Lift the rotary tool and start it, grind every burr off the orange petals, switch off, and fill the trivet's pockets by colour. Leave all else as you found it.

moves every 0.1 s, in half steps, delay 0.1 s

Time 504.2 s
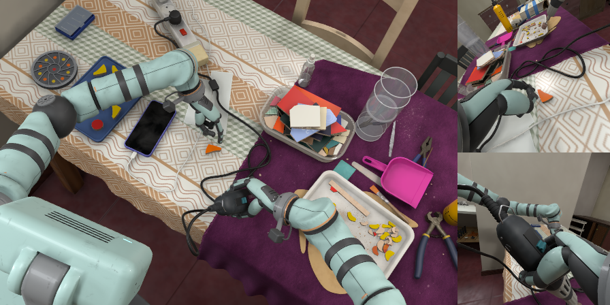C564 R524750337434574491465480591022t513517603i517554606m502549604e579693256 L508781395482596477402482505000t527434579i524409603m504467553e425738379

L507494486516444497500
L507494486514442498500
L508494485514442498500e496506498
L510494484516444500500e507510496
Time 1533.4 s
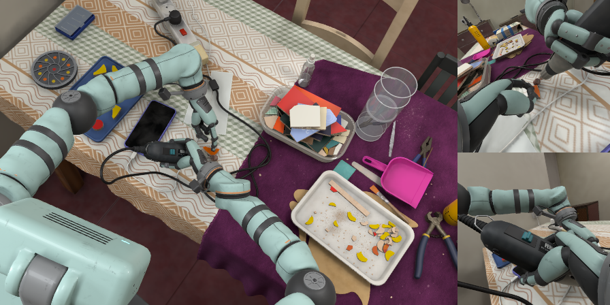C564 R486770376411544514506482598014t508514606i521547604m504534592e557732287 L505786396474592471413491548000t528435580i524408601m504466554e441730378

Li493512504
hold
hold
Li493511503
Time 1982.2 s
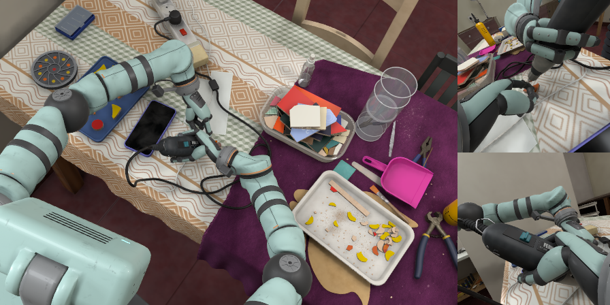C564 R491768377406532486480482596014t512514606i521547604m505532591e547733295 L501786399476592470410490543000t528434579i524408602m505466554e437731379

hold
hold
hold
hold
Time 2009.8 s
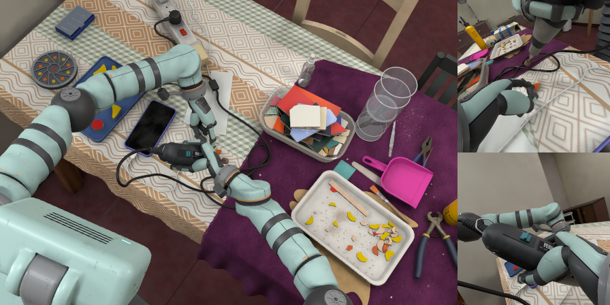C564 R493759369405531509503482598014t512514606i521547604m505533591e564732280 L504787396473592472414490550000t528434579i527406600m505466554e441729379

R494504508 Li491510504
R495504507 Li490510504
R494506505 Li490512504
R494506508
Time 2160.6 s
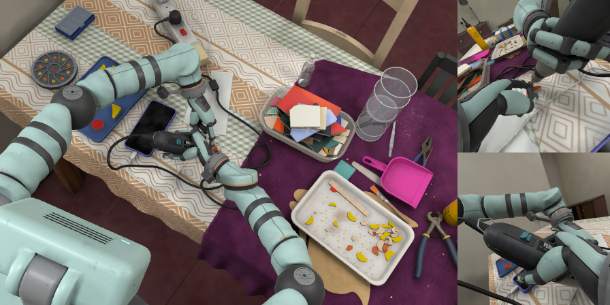C564 R488768380406533509504483599014t513514606i521547604m505532590e553734290 L504786396474592472414491550000t528435579i524408602m504466554e441727379

hold
hold
hold
hold
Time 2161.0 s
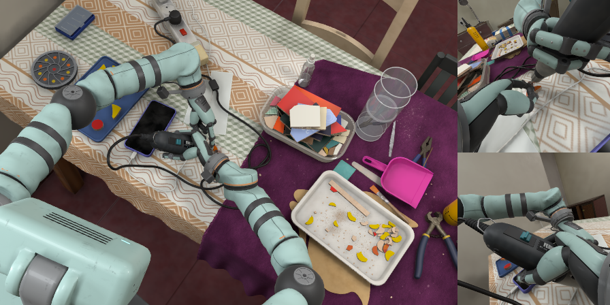C564 R488768380406533509504483599014t513514606i521547604m505532590e553734290 L504786396474592472414491550000t528435579i524408602m504466554e441727379

R501498502502500499500
hold
R500496500
hold
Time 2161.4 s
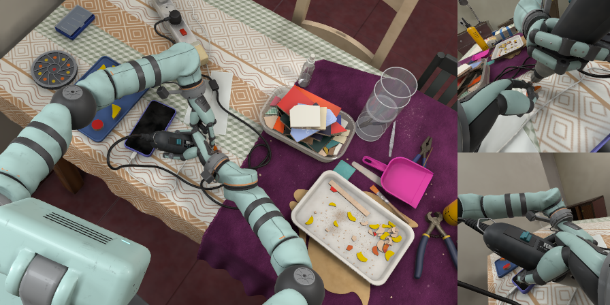C564 R489768381406534510504483598014t513514606i521547604m505532590e553735290 L504786396474592472414491550000t528435579i524408602m504466554e441727379

R500496500 Li494511502
hold
hold
hold
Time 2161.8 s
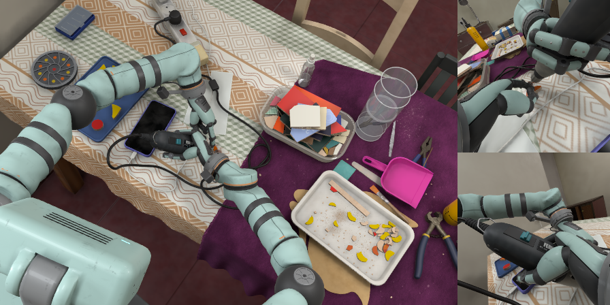C564 R489768381406534510504483598014t513514606i521547604m505532590e553734290 L504786396474592472414491550000t528435579i524408601m504466554e441727379

Li494510503
Li494509503
R500498500501500502500
hold
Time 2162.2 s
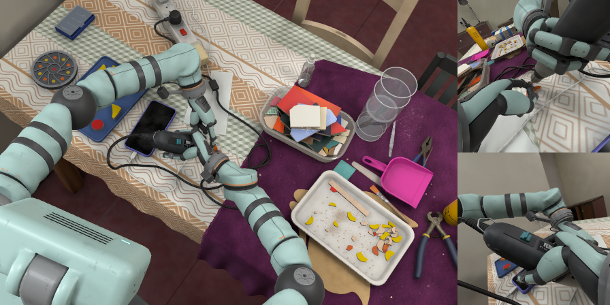C564 R488768381406534510504483598014t513514606i521547604m505532590e553734290 L504786396474592472414491550000t528435579i524408601m504466554e441727379

R500496500 Li493510504
hold
Li493512504
hold
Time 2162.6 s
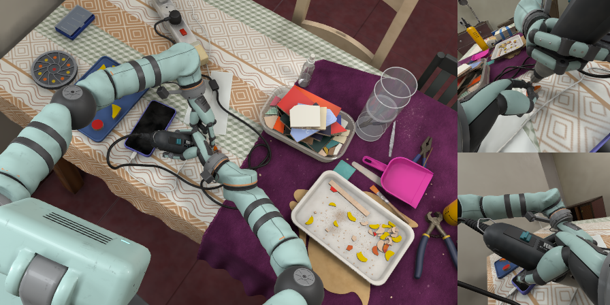C564 R488768381406533511505483598014t513514606i521547604m505532590e553735290 L504786396474592472414491550000t528435579i524407602m504466554e441727379

R501498502
hold
hold
R500496500
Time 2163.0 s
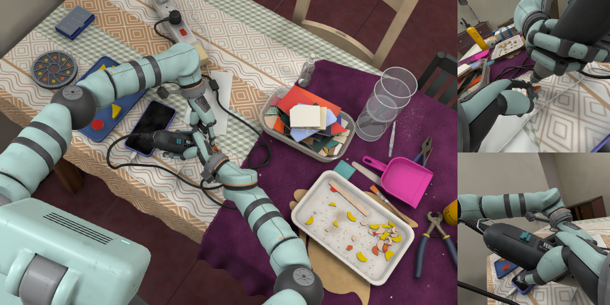C564 R489768381406533511505483598014t513514606i521547604m505532590e553735290 L504786396474592472414491550000t528435579i524407602m504466554e441727379

hold
hold
hold
hold
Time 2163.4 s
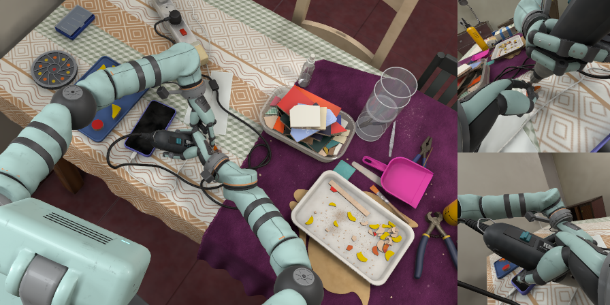C564 R489768381406533511505483598014t513514606i521547604m505532590e553735290 L504786396474592472414491550000t528435579i524407602m504466554e441727379

R500496500500500500500
hold
R500498500
Li494512503
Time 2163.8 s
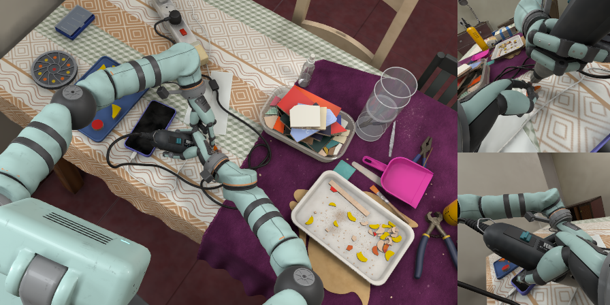C564 R489768381406533511506483598014t513514606i521547604m505532590e553735290 L504786396474592472414491550000t528435579i524407602m504466554e441727379

R500496500
hold
hold
hold
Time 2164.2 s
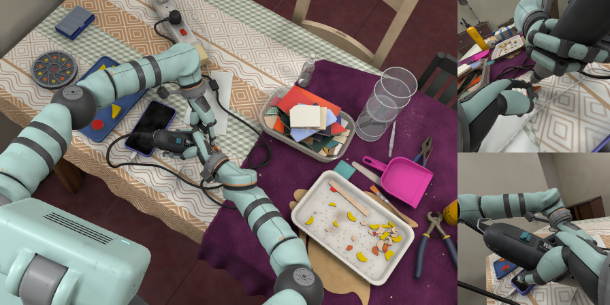C564 R489768381406533511506483598014t513514606i521547604m505532590e553735290 L504786396474592472414491550000t528435579i524408602m504466554e441727379

R500496497500496500500
hold
R502496499502496499500
hold
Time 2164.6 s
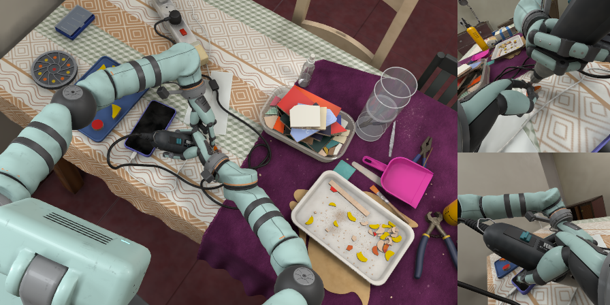C564 R489768381406533510505483598014t513514606i521547604m505532590e553735290 L504786396474592472414491550000t528435579i524408602m504466554e441727379

hold
hold
hold
R500496500
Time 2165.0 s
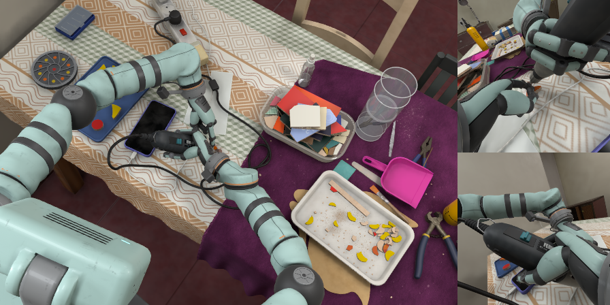C564 R489768381406534510504483598014t513514606i521547604m505532590e553734290 L504786396474592472414491550000t528435579i524408602m504466554e441727379

hold
hold
hold
R500496500
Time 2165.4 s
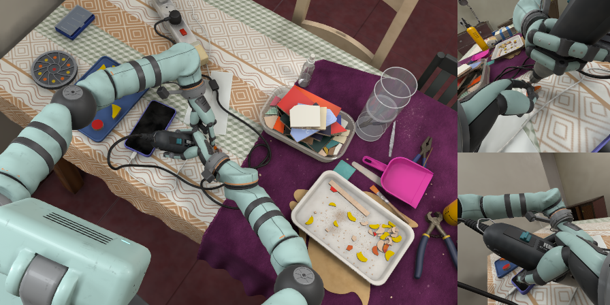C564 R489768381406534510504483598014t513514606i521547604m505532590e553734290 L504786396474592472414491550000t528435579i524408602m504466554e441727379

hold
hold
hold
R501498502
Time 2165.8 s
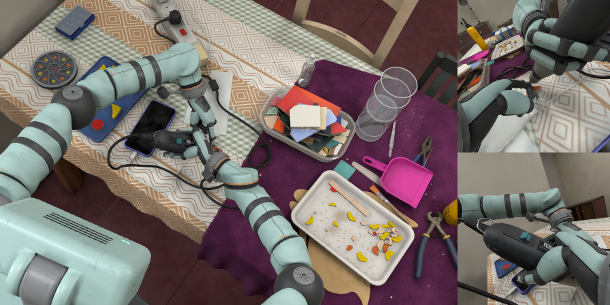C564 R489768381406534510504483598014t513514606i521547604m505532590e553734290 L504786396474592472414491550000t528435579i524408602m504466554e441727379

hold
R500496500
hold
hold
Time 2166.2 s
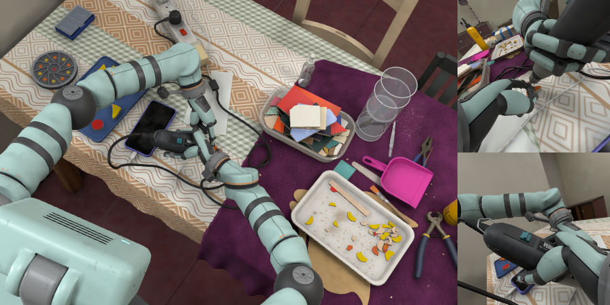C564 R489768381406534510504483598014t513514606i521547604m505532590e553734290 L504786396474592472414491550000t528435579i524408602m504466554e441727379

Li493511502
hold
hold
hold
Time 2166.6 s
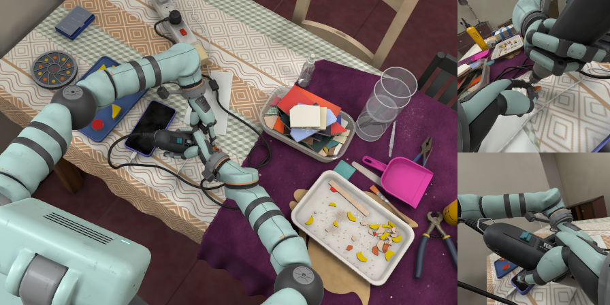C564 R489768381406534510504483598014t513514606i521547604m505532590e553734290 L504786396474592472414491550000t528435579i524408601m504466554e441727379

hold
Li494510503
R501496502
Li494510504
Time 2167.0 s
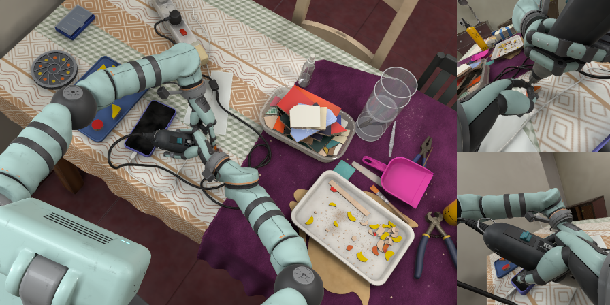C564 R489768381406534510504483598014t513514606i521547604m505532590e553734290 L504786396474592472414491550000t528435579i524408601m504466554e441727379

hold
Li493512504
hold
hold
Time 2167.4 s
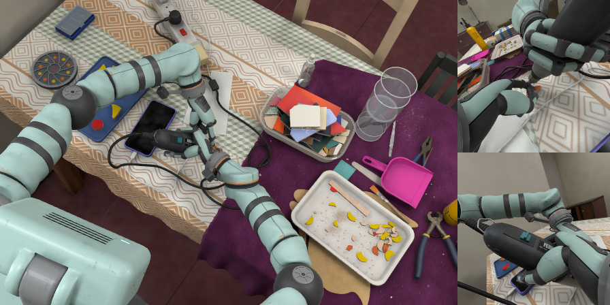C564 R489768381406534510504483598014t513514606i521547604m505532590e553734290 L504786396474592472414491550000t528435579i524407602m504466554e441727379

R500498500
hold
Li494512503
hold
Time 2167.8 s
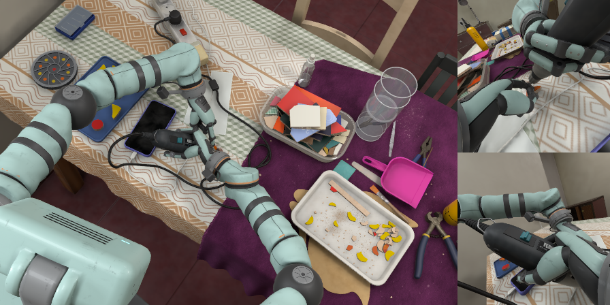C564 R489768381406534510504483598014t513514606i521547604m505532590e553734290 L504786396474592472414491550000t528435579i524408602m504466554e441727379

hold
hold
hold
R501496502
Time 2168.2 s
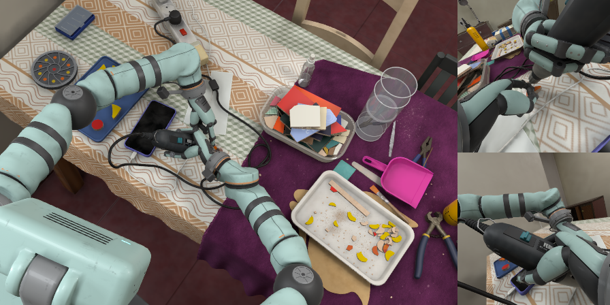C564 R489768381406534510504483598014t513514606i521547604m505532590e553734290 L504786396474592472414491550000t528435579i524408602m504466554e441727379

hold
hold
hold
hold
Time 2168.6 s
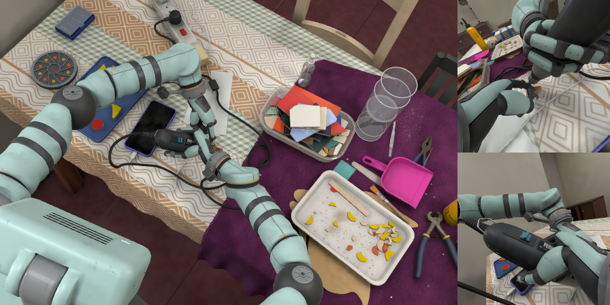C564 R489768382406534510504483598014t513514606i521547604m505532590e553734291 L504786396474592472414491550000t528435579i524408602m504466554e441727379

hold
hold
hold
R503496500
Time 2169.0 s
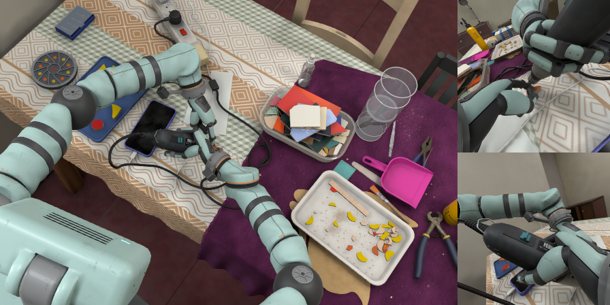C564 R489768382406534510504483598014t513514606i521547604m505532590e552734291 L504786396474592472414491550000t528435579i524408602m504466554e441727379

hold
R502496499
R505494496
R512490490
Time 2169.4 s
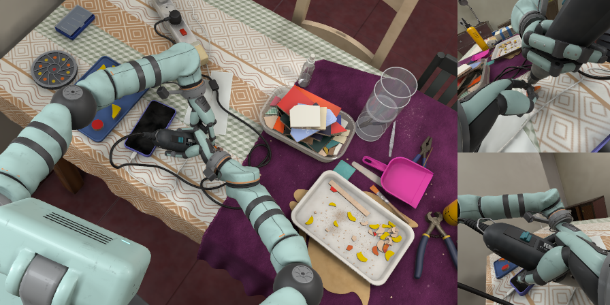C564 R490768382406534510504483598014t513514606i521547604m505532590e553734290 L504786396474592472414491550000t528435579i524408602m504466554e441727379

R519484482500498500500
R527478467498492501500
R540474451497486500500
R548470439496482498500 L495510497
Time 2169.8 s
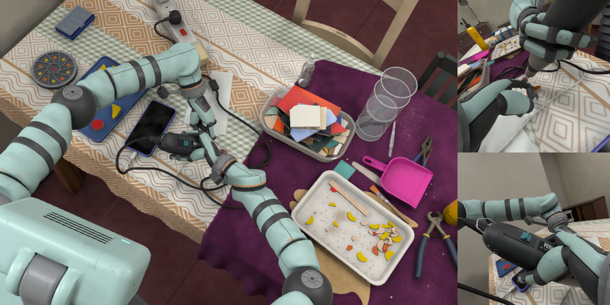C564 R493766378406533507502483598013t512514606i521547604m505532591e557732287 L504786396474592472414491550000t528435579i524408602m504466554e441727379

R551466430495480497500 L495500497
R553466426495478497500e546456458 L496488495508496509500e493498504
R552464425496478498500e539458456 L496474495508492506500i495511503
R550464423496478498500 L501474492511478504500i497507502
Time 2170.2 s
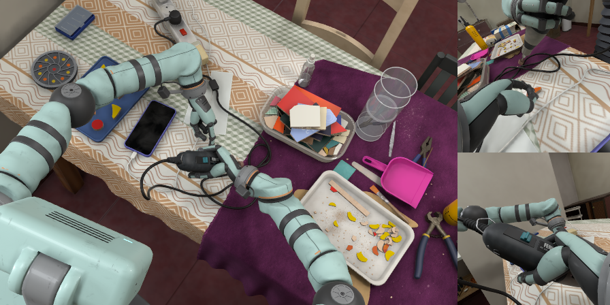C564 R504760363406535494488486598013t512514606i521547604m505532591e568722278 L504785396472592473414488549000t528435579i521414604m504466554e440727380

R552462422496476495500 L507480486516462500500i503495499
R550466423495476497500 L508488485516454497500i505490497
R547468429495478497500 L511492485516450497500i505490497
R539474444496482498500 L512494487517450496500i503494498
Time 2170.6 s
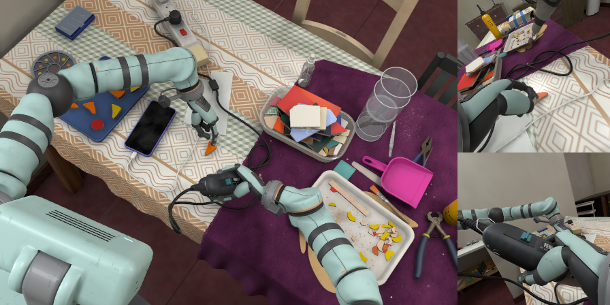C564 R515753346409536479473489596013t512514606i521547604m505532591e576712268 L505781395478594476405484525000t528435579i521414604m504466554e428723384

R527480461497488500500 L514492486517450496500
R514488480499492498500 L513492484517450496500
R504494492 L511494485517450496500
L511494485516450497500
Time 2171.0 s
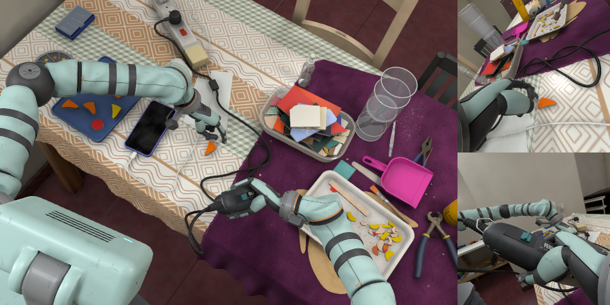C564 R522749337412536470464491593013t512514606i521547604m505532591e578707263 L509781392490598483403486481000t528435579i524408602m504466554e420715385

L513494484515450496500
L514494483517450496500
L515492484517450496500
L514492488515456496500
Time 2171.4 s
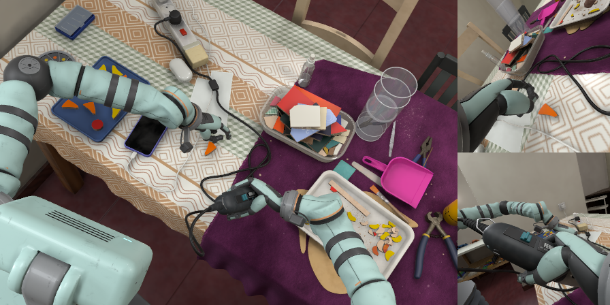C564 R522749337412536469464491593013t512514606i521547604m505532591e578707263 L513780389497600493417493445000t528435579i524408602m504466554e424713385

L509494492512468495500
L505494493506482498500
L500496497503492500500
hold
